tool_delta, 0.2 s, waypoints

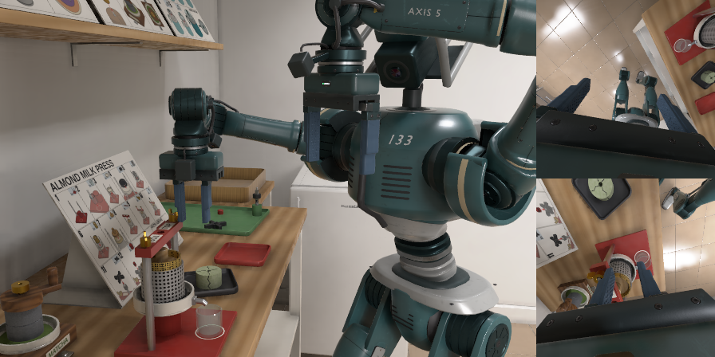R -142 275 929, 1 100 0, 98 -1 -19, 37. L 100 129 719, 0 100 0, -53 0 85, 110. Base. Camera 491, 0 21 98, 100 0 0

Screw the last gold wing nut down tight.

R483492500500499504500 L500499500 B500500500
